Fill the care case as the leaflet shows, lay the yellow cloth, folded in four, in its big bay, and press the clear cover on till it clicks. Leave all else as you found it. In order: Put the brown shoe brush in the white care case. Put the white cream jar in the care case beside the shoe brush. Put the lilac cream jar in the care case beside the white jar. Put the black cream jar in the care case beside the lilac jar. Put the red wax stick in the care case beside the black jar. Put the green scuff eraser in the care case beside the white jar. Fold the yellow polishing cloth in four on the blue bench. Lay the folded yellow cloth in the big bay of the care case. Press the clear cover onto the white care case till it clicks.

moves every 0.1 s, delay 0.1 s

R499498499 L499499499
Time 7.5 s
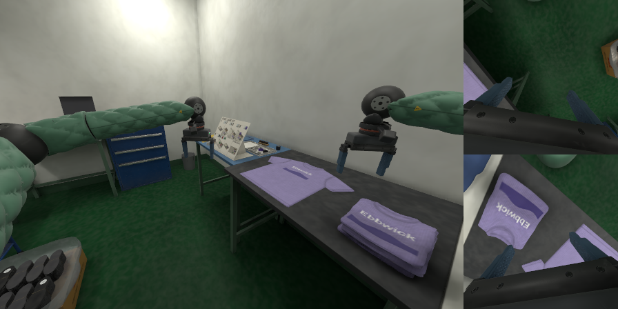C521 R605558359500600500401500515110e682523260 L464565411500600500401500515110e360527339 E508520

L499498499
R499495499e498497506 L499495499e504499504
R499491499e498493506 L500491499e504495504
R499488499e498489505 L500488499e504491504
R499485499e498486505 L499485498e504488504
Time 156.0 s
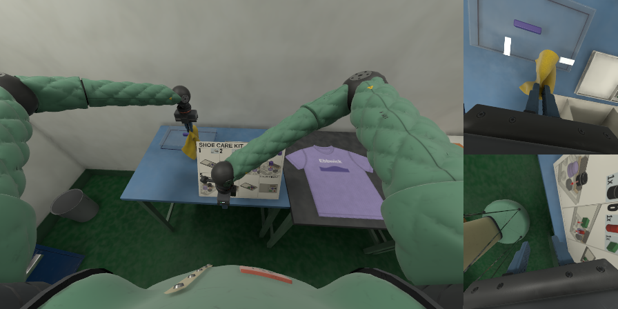C549 R494661322500600500509500600045e601552358 L441642421500600500600500494008e356544336 E500548

hold
hold
L501499500
hold
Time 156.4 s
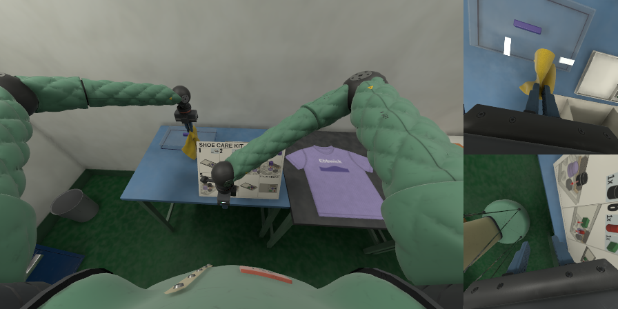C549 R494661323500600500509500600045e601552358 L441643421500600500600500494008e357544336 E500548

hold
hold
hold
hold
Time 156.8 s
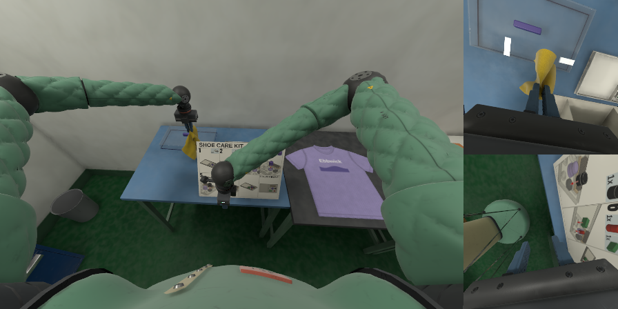C549 R494661323500600500509500600045e601552358 L441643421500600500600500494008e357544336 E500548

hold
hold
L498490496
L494481494
L491474492500501500500
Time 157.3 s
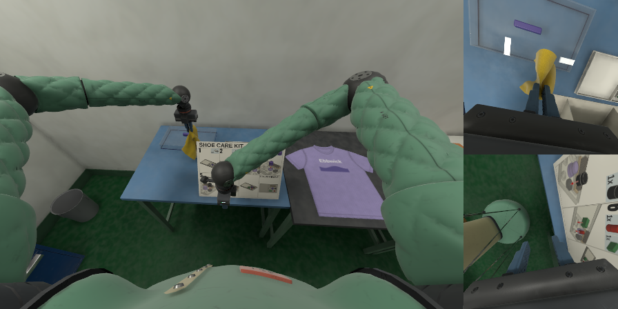C549 R494661322500600500509500600045e601552358 L441641421500600500600500494008e356543335 E500548

R499498499 L489471491500502500500
R490492502500499502500 L488470490500502501500
R480486505500498504500 L486471489
R472482507500498505500e487492504 L485472488500502500500
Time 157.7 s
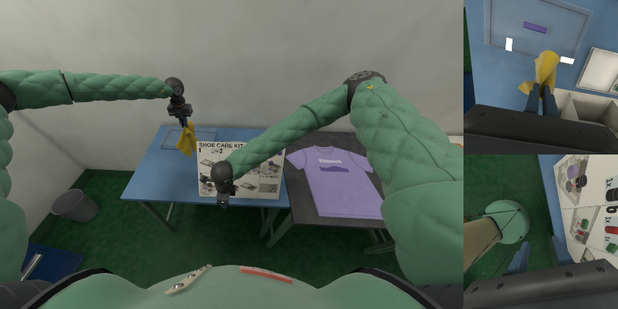C549 R492660323499600500508500600045e600552359 L436630417500600500600500492008e350538330 E500548

R469481509501498505500 L483476486500503500500
R467479510501498506500 L481477485503506500500
R468479508500498506500 L480481484506510499500
R469479508500498506500 L480483483508512498500e478497474
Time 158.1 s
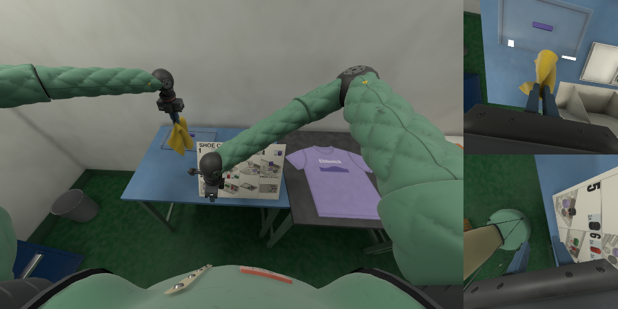C549 R478653327491600500505500600045e594549360 L428620412500600502599500486008e342535322 E500548

R468479509500498506500 L479485482509513498500e476499470
R468478510501498507500e487497503 L478487481509514498500
R469478511501498506500e488495503 L478489481509514497500
R471480512500497506500e488499502 L478491481508513496500
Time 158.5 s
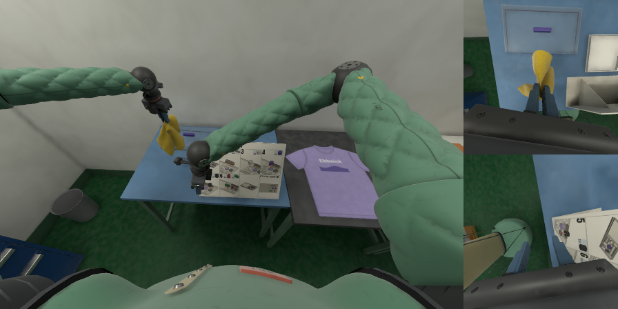C549 R464644332482598500502500600045e589547362 L418614405505599515595500467005e330533307 E500548

R471481514500497506500e490502502 L478492481508513496500
R473480516500497508500e495503501 L479490481508513496500
R475480516500496511500e502506500 L479491481508513496500
R477481517499496513500 L479491480508514495500
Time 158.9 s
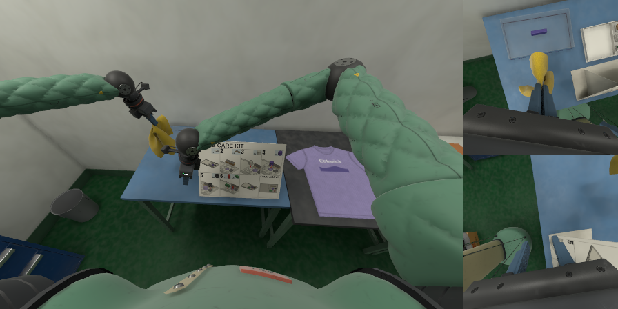C549 R452635339473596499497500600045e585545363 L409611397515596525586500449002e319537289 E500548

R477481518499495514500 L480491479507514494500
R479482519499495514500 L479491480506513494500
R480482519499495514500 L479490480506513494500
R480483521499495513500 L479491479506513493500
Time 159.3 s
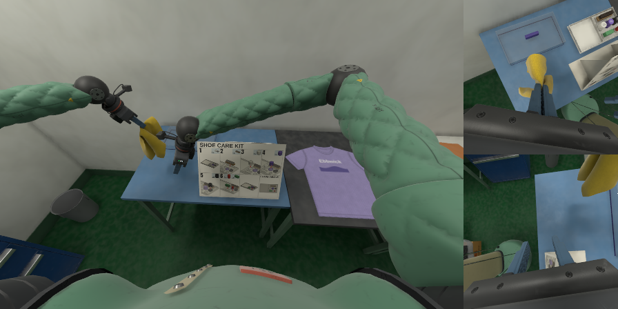C549 R441628347455589495490500599045e589551362 L399608389528591531574500432002e311542269 E500548

R481482521498495513500 L479491479506514493500
R482482519498495513500 L479490480506514493500
R482482520498495514500 L480490479505513492500
R482483520497495513500 L480490479505513492500
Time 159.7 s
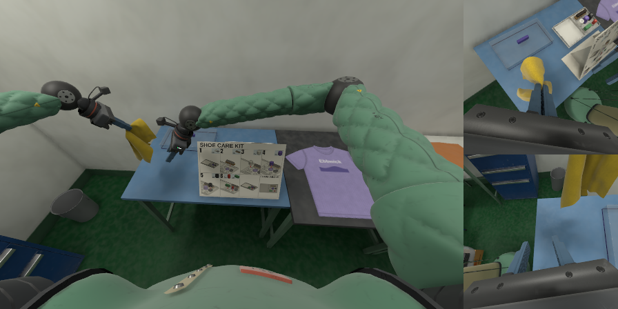C549 R432620357439578488482500598045e591559362 L389604381544584532558500418002e307547251 E500548

R483482520497495513500 L480490478505514492500
R482481520497495513500 L480490479504513492500
R482482520497496513500 L482491480503512492500
R484483518497496512500 L486493484502509494500
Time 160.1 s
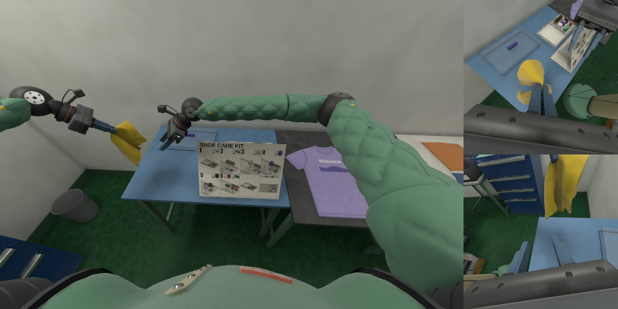C549 R424613367427565480474500597045e590571360 L380601372560575527541500409002e306549237 E500548

R487485515497496511500 L491494489501506496500
R493490508 L497496494501504498500
hold
R501497499500500501500
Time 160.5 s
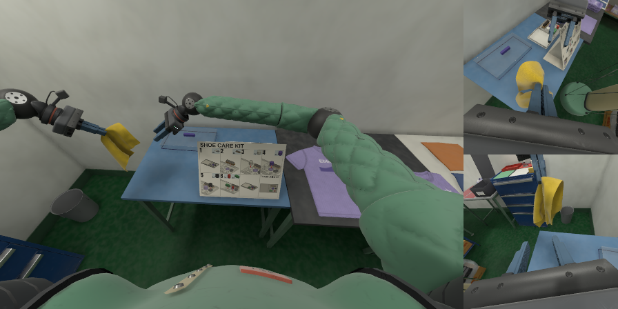C549 R419608373420553473469500595045e587582359 L375599368567570523531500405002e306550232 E500548

hold
R501499498
hold
hold
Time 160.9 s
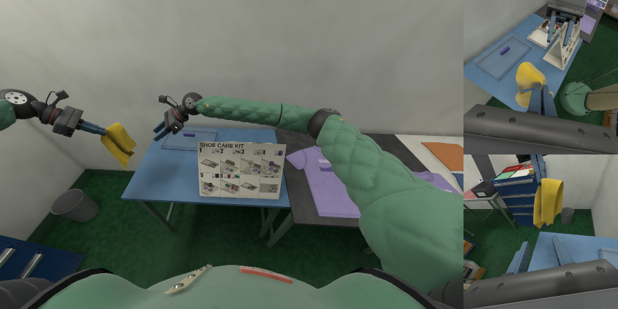C549 R419608373419553473469500595045e586583359 L375599367567570522531500405002e306550232 E500548

hold
R501498498
hold
hold
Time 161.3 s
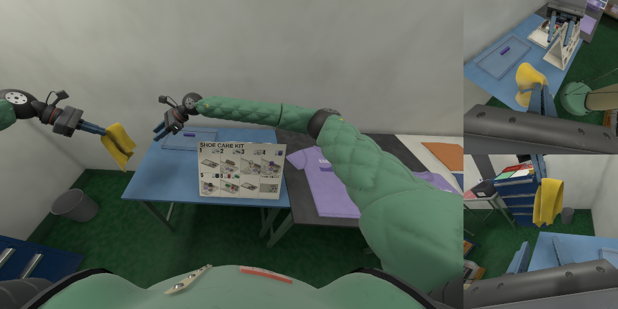C549 R418608373419553473469500595045e587583358 L375599368567570522531500405002e306550232 E500548

hold
hold
hold
hold
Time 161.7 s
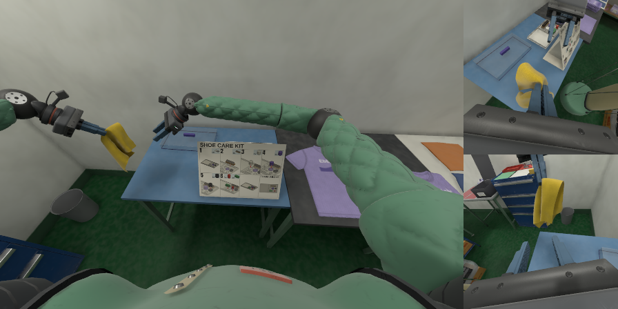C549 R418608373419553473469500595045e587583359 L375599368567571522531500405002e306550232 E500548

hold
hold
hold
hold
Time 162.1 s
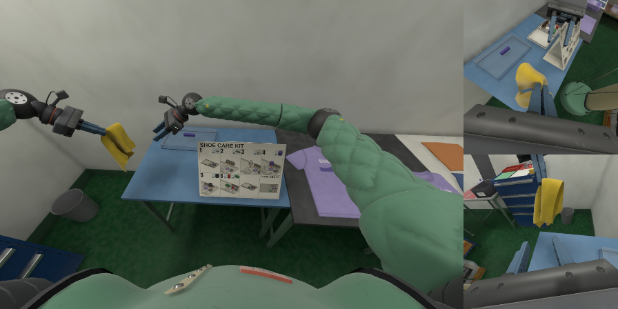C549 R418608373419553473469500595045e587583359 L375599368567571522531500405002e306550232 E500548

hold
hold
hold
hold
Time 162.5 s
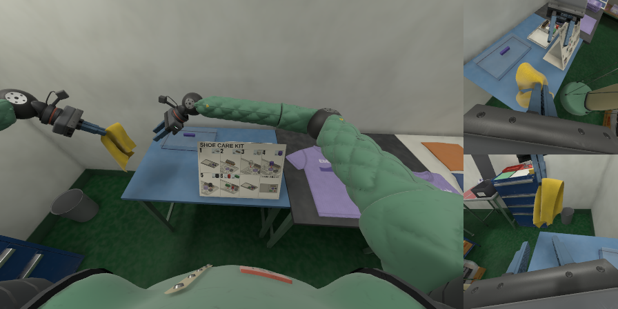C549 R418608373419553473469500595045e587583359 L375599368567571522531500405002e306550232 E500548

hold
hold
hold
hold
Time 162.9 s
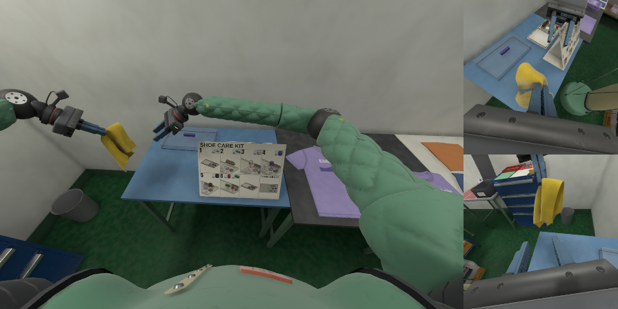C549 R418608373419553473469500595045e587583359 L375599368567571522531500405002e306550232 E500548

hold
R500498498 L501497498500501500500
R498497498500499501500 L501496498500503500500
R496496497500498502500 L501494497500505500500
R494496496499497503500 L501492497500507500500
R492494494499496503500 L501490496500509500500
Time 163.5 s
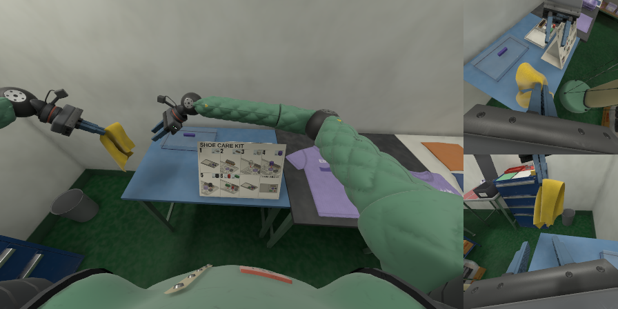C549 R417607372419551471467500594045e585584358 L375598367568570519526500403002e306550233 E500548

R491494493499496504500 L502490496500510500500
R490492493498495505500 L502488496500511500500
R490493493498495505500 L501488495500512501500
R489493493498495505500 L501487495500513501500
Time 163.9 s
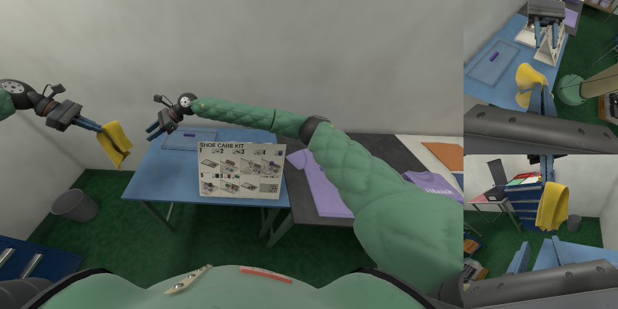C549 R412605370418545464460500592045e581590357 L375594366570571508510500401002e306549237 E500548

R488492492498494505500 L501486495499513500500
R488492492498494505500 L502487495499513500500
R489492492498495505497e477511498 L501488495500513500500
R490493493497495504500e478509498 L501488495500512500500
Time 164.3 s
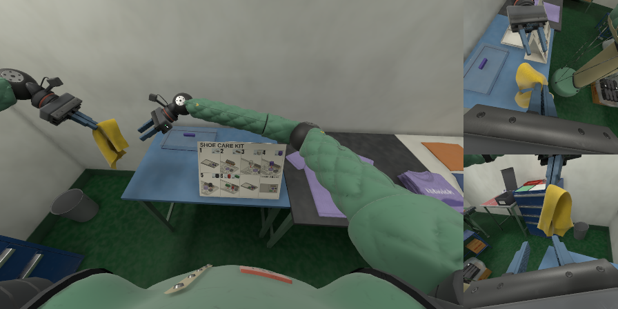C549 R407602367419538456452500588045e574596356 L375589364570571493491500400002e306547243 E500548

R491493494498496504500e478511497 L502488496500511500500
R492493494498496503500 L502490496500509500500
R494495495498497502500 L501491496500508500500
R496496495499498502500 L501493497500506500500
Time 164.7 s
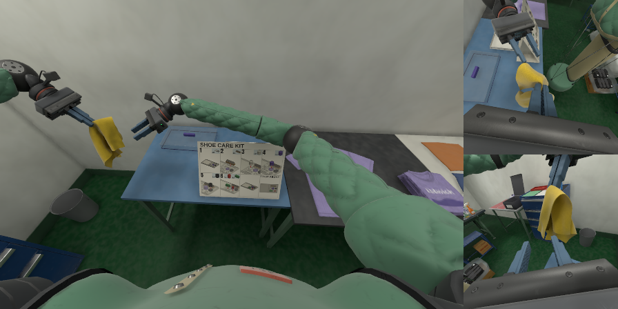C549 R403600365420532450447500585042e568599355 L375585363569571483476500403002e307546248 E500548

R498497496 L502495498500504500500
R500497498500499501500
hold
hold
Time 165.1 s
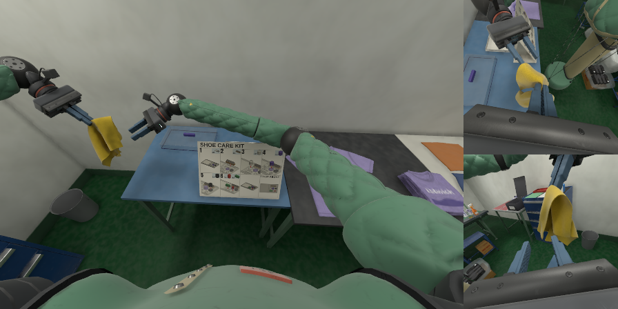C549 R401599364420531448445500584042e565600355 L375583362568571479471500404002e307546250 E500548

hold
hold
hold
R502498500
hold
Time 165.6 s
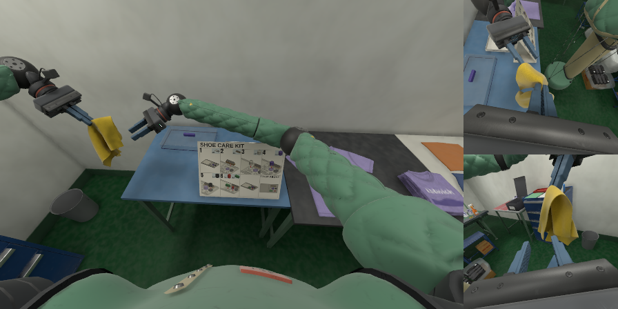C549 R401599364420531448445500584042e565600355 L375584362568571479471500404002e307546250 E500548

hold
hold
hold
R494501494
R487504490500500500496
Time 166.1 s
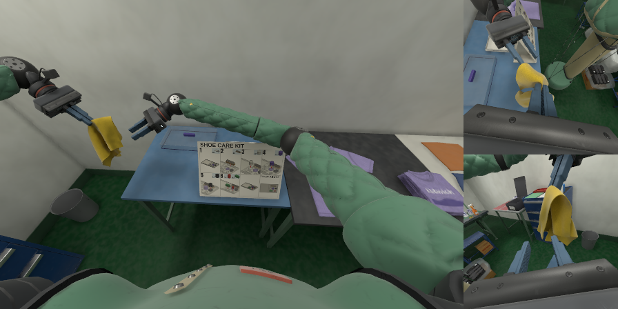C549 R401599365420531448445500584042e565600355 L375584362568571479471500404002e307546250 E500548

R484506488
R483506488
R484505488
R486504488
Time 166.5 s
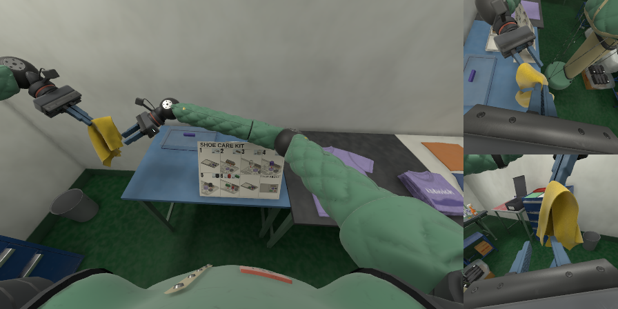C549 R394603360420531448445500584038e560602354 L375584362568571479471500404002e308546250 E500548

R487504489
R489503491500500500497
R495501495500500500497
R499499497
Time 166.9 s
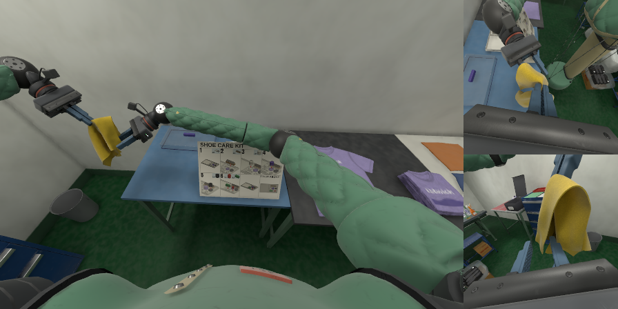C549 R388605356421531448445500584035e554603353 L375584362568571479471500404002e308546250 E500548

hold
R501498498500500500489
hold
hold
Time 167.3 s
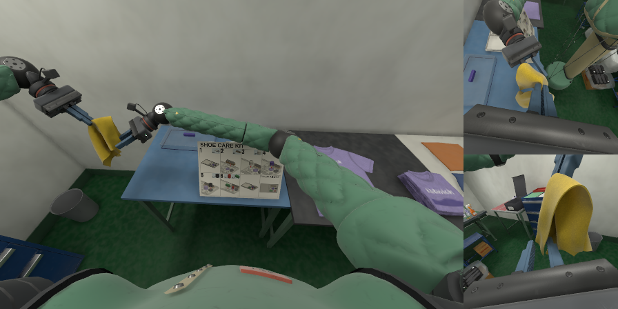C549 R388605356421531448445500584024e554603353 L375584362568571479471500404002e308546250 E500548

hold
R501498499501501500488
hold
R502498499500500500500
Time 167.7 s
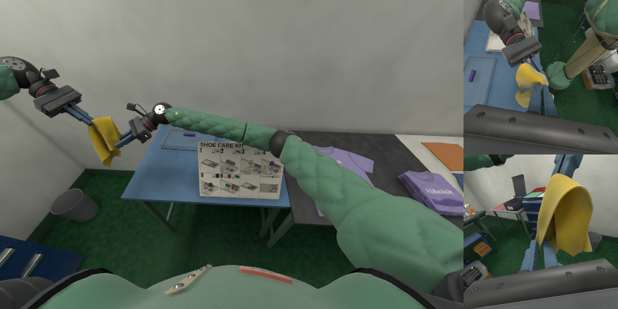C549 R388605356420531448446500584012e554603353 L375584362568571479471500404002e308546250 E500548

hold
R501499499500500500494
R501499498500500500494
R501498498500500500495
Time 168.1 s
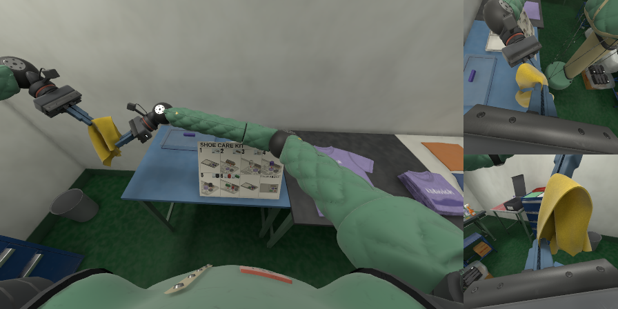C549 R388605356420531448446500584002e554603353 L375584362568571479471500404002e308546250 E500548

hold
hold
hold
hold
hold
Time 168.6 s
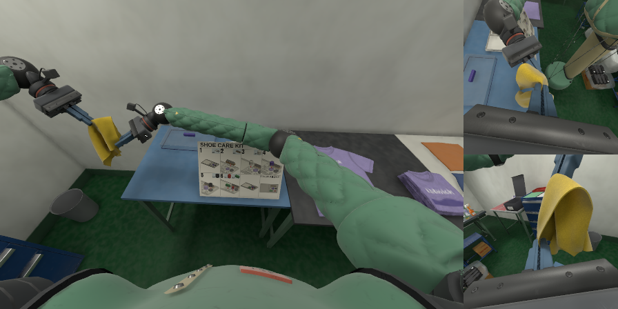C549 R388605356420531448446500584002e554603353 L375584362568571479471500404002e308546250 E500548

hold
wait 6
L501498499500500500532
hold
hold
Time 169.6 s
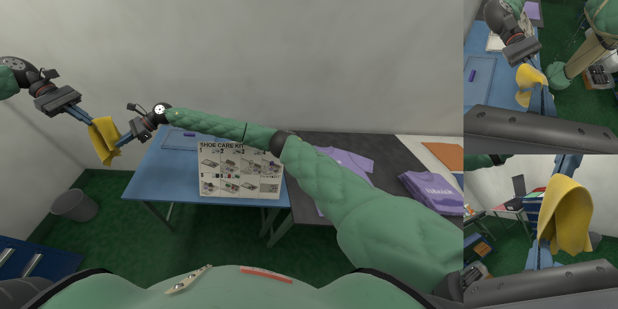C549 R388605356420531448446500584002e554603353 L375584362568571479471500404002e308546250 E500548

hold
hold
hold
hold
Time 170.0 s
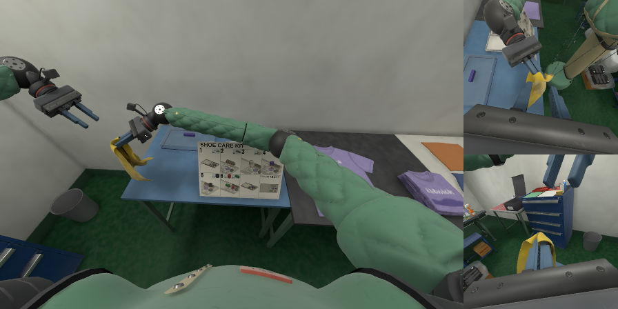C549 R388605356420531448446500584002e554603353 L375584362568571479471500404034e308546250 E500548

hold
R502498499500499500500 L498497500500498501500
R502498499501498499500 L489493505501493504500
R503497499502496498500 L480491511502489506500
